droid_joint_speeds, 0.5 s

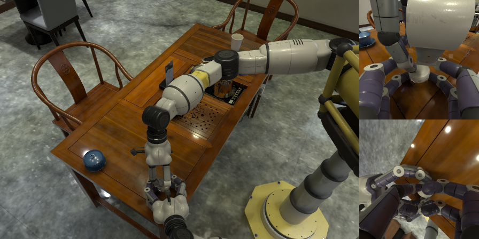R joints 80 13 -80 58 -87 75 -48, 891 -8 833, 3 38 -92, 1 -92 -38, 0, tips 0 0 235, 29 18 173, -29 18 173, -29 -18 173. L joints 47 15 -39 64 -84 64 -158, 875 -21 798, 11 -91 -40, -99 -12 0, 50, tips 29 38 235, 29 -38 234, -29 -40 235, -29 41 235. Torso joints 603. Camera 887 515 1911, -10 -63 -77, -99 13 2

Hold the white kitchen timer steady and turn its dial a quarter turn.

[0.04, 0.01, 0.01, 0.02, 0.02, 0.04, 0.02, 1.00, 0.000, -0.008, 0.002, 0.000, 0.000, 0.000, 0.000, 0.000, 0.000, 0.000, 0.000, 0.000, 0.00, 0.00, 0.00, 0.00, 0.00, 0.00, 0.00, 0.75, 0.000, 0.000, 0.000, 0.000, 0.000, 0.000, 0.000, 0.002, 0.000, 0.000, -0.006, -0.002, 0.000]
